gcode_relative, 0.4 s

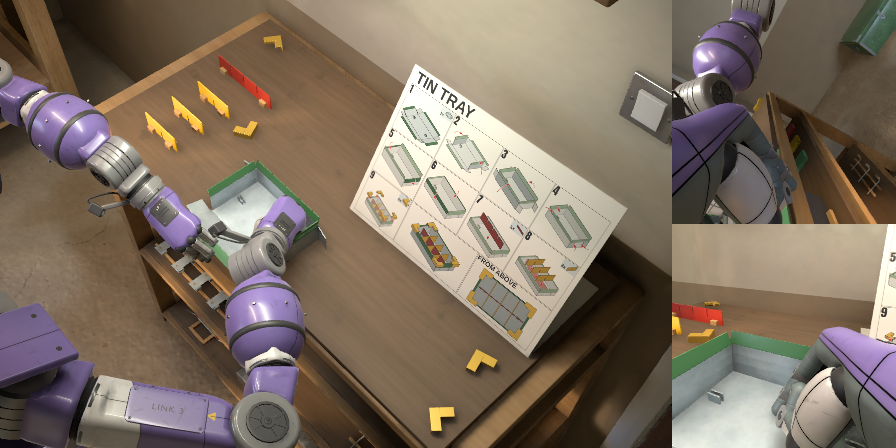R 583 -49 27, 13 58 -81, 97 10 23, 0, tips 21 44 80, 18 47 123, 6 44 74, -10 40 66. L 444 -42 39, 37 -28 -89, 12 96 -25, 0, tips 21 -44 80, 18 -48 125, 6 -44 74, -10 -40 66. Base. Camera 96 -785 1184, 39 45 -80, 74 -67 -1

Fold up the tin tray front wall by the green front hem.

T1 M100 (index) 1.2 -6.4 -1.9
T2 G91 G1 X29.7 Y-1.1 Z-2.0 A0.0 B-0.2 C-0.3 S0.0
